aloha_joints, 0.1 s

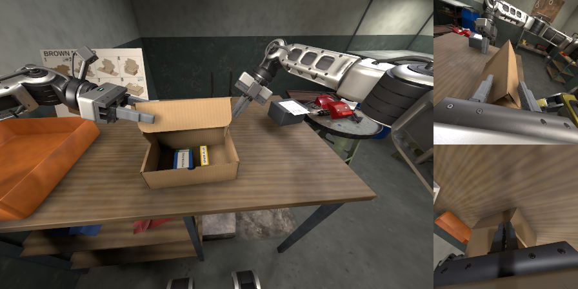R joints 96 26 -93 53 -52 85 -138, 562 -111 119, -14 55 -82, -32 -81 -49, 4. L joints 96 61 -95 98 -21 57 -71, 453 123 197, -1 -94 -33, -100 -2 9, 53. Torso joints 296. Base. Head -5 42. Camera 123 -8 376, 74 -6 -67, -9 -100 0
[1.677, 1.068, -1.654, 1.703, -0.360, 0.987, -1.241, 0.48, 1.668, 0.458, -1.620, 0.919, -0.903, 1.489, -2.404, 0.04, 0.296, 0.000, 0.000, 0.000, -0.088, 0.732]

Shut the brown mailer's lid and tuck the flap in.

[1.648, 1.121, -1.643, 1.787, -0.399, 0.921, -1.320, 0.48, 1.676, 0.412, -1.651, 0.993, -1.042, 1.392, -2.549, 0.02, 0.296, 0.000, 0.000, 0.000, -0.087, 0.731]
